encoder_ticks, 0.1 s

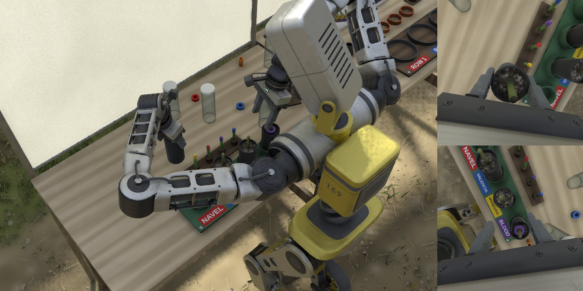R joints 131 23 -104 131 -65 54 23, 262 13 212, 7 29 -96, 98 -22 0, 61. L joints 113 65 -111 112 -71 72 -37, 412 236 155, 6 -29 -95, -99 -17 -1, 57. Torso joints 417. Base. Camera -386 707 1261, 49 -39 -78, -65 -76 -3
3539,2310,862,3536,1308,2660,2312,61,3337,2791,780,3326,1238,2869,1626,57,417,0,0,2048

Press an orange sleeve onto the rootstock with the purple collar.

3502,2443,835,3599,1284,2691,2180,36,3353,2871,792,3385,1248,2921,1556,55,417,0,0,2048
